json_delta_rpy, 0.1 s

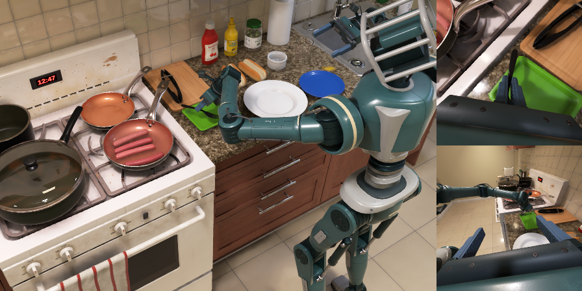R 395 -56 1264, 14 94 -31, 98 -9 16, 110. L 608 356 990, 39 43 -82, 49 -85 -21, 8. Camera -716 1143 2272, 60 -40 -69, -54 -84 2

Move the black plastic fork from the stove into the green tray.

{"left": {"position": {"x": -0.4, "y": -11.3, "z": -0.8}, "rotation": {"roll": 0.0, "pitch": -0.1, "yaw": 4.2}, "grip": 0.00}}
